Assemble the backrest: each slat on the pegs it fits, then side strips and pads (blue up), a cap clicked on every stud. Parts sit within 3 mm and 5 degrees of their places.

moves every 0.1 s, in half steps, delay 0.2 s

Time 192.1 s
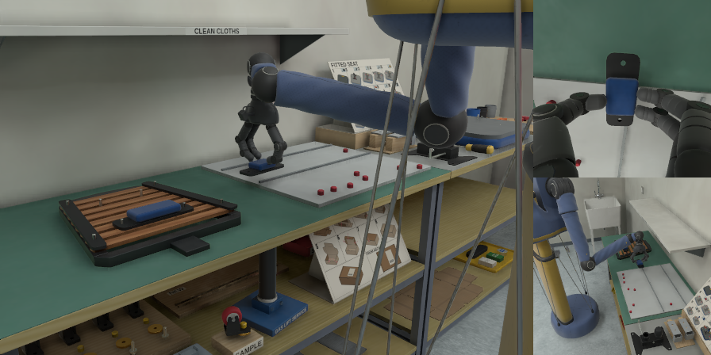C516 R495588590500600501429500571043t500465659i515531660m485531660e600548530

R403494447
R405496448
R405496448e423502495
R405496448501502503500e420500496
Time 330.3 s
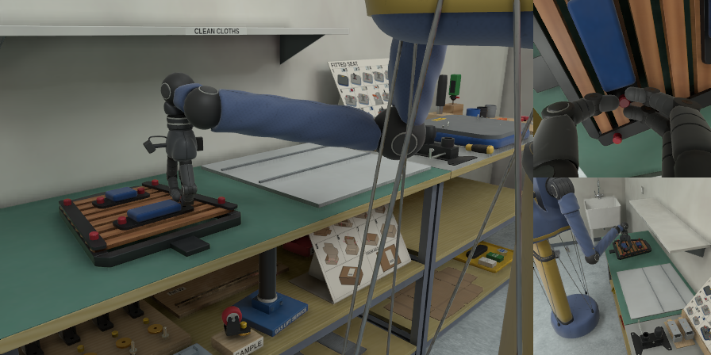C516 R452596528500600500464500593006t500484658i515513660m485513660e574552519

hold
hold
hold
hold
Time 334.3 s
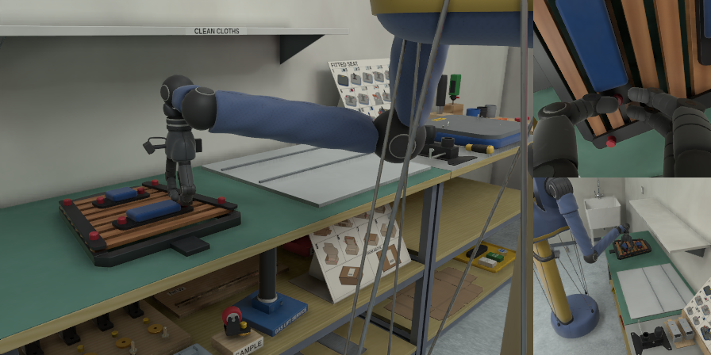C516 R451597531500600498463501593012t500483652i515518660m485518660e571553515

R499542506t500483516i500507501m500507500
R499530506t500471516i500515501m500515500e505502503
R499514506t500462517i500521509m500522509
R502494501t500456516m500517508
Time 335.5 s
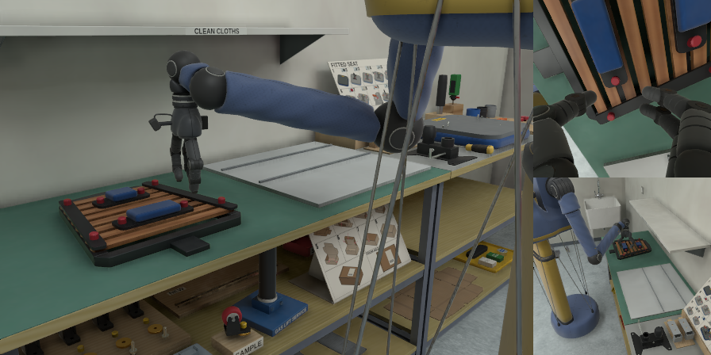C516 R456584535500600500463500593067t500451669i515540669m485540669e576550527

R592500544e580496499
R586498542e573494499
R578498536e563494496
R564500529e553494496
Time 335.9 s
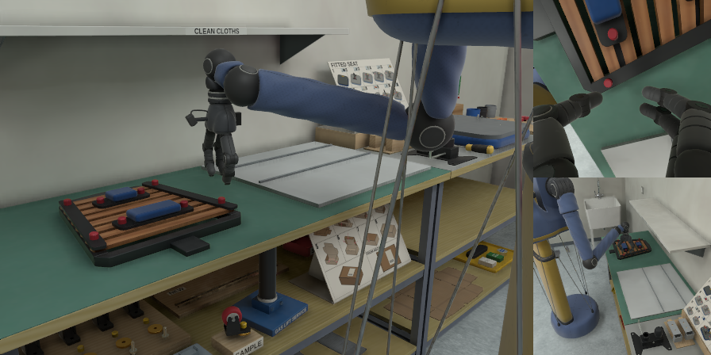C516 R476584545499600500463500593060t500457667i515540669m485540669e595550528

R551500523
R536498517
R524498511
hold
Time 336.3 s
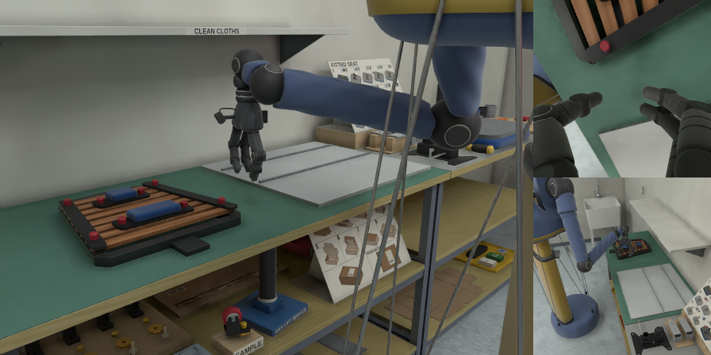C516 R490584552499600500463500593060t500457667i515540669m485540669e607548527

R503498499
hold
hold
hold
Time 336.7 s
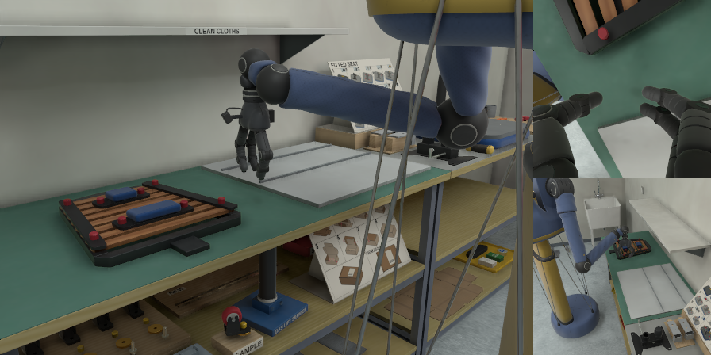C516 R493584554500600500463500593060t500457667i515540669m485540669e610548527

hold
hold
hold
hold
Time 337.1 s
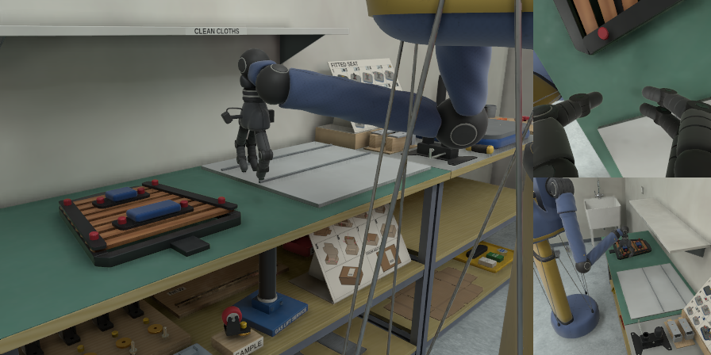C516 R493584554500600500463500593060t500457667i515540669m485540669e610548527

hold
hold
hold
hold
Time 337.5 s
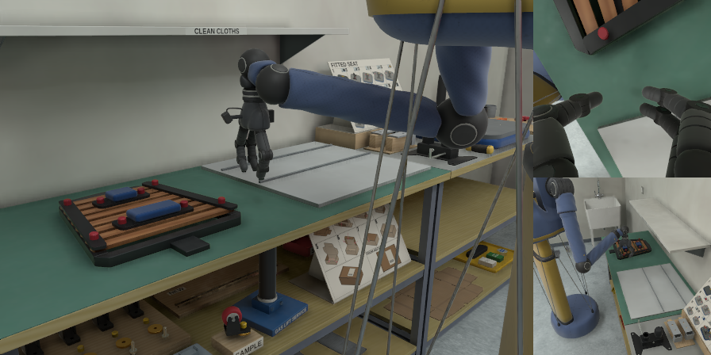C516 R493584554500600500463500593060t500457667i515540669m485540669e610548527

done
